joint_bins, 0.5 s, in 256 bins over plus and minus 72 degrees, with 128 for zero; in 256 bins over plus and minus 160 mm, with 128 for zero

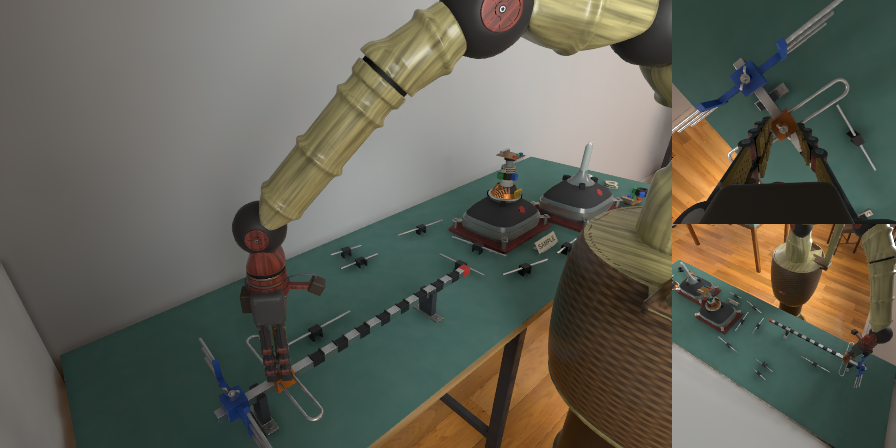R joints -59 46 28 63 0 42 -2, 391 612 874, 0 1 -100, 87 -48 0, 39. Torso joints 324. Base. Camera -126 794 1432, 75 -47 -47, -55 -83 -5

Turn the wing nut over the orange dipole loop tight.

128 129 127 127 128 129 23 75 128 128 128 128
